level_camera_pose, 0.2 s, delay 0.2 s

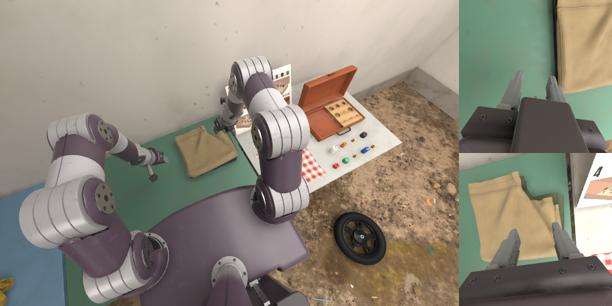R -39 759 533, -25 94 25, 87 10 48, 56. L -329 791 366, 6 95 32, 98 -12 16, 42. Base. Camera 954, 0 89 46, 100 0 0
R490690383475594525587510548056 L418698341506595532598488516042 B500500500

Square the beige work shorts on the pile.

R499689374477595522587511548056 L421699328510596528599487511042
